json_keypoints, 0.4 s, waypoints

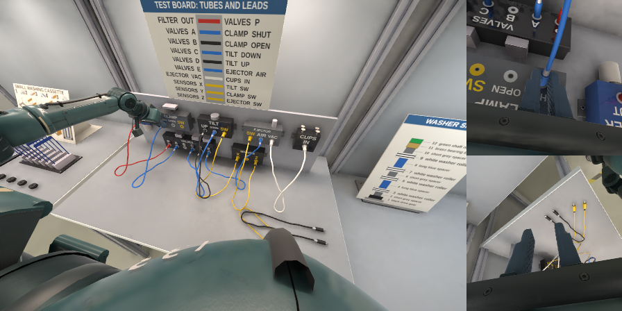R 257 -437 282, 20 34 -92, -88 47 -1, 28. L 589 484 199, 57 1 -82, -1 100 0, 11. Base. Head 15 45. Camera 103 21 591, 69 18 -70, 26 -97 0
{"right": {"points": [233.5, -477.4, 392.7, 278.4, -448.0, 282.6, 235.8, -425.0, 282.1]}, "left": {"points": [520.6, 483.2, 297.0, 589.1, 499.7, 198.7, 589.5, 469.0, 198.6]}, "base": [0.0, 0.0, 0.000], "head": [0.262, 0.785]}

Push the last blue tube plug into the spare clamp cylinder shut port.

{"right": {"points": [237.6, -477.5, 391.7, 281.9, -448.0, 281.4, 239.4, -425.1, 281.0]}, "left": {"points": [518.3, 484.5, 296.6, 588.7, 508.6, 199.5, 588.9, 460.9, 199.5]}, "base": [0.6, 0.0, -0.002]}
